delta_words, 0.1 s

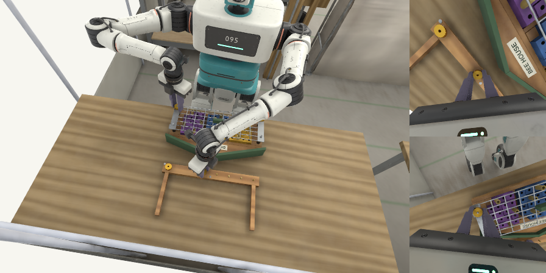R -91 773 598, 0 100 1, 81 0 -58, 26. L 27 842 324, 0 100 0, 61 0 79, 26. Base. Camera 878, 3 87 50, 100 -4 0

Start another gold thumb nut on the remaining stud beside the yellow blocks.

R up 2 cw 30 close 26 L down 1 tipaway 0 close 26 B500500500
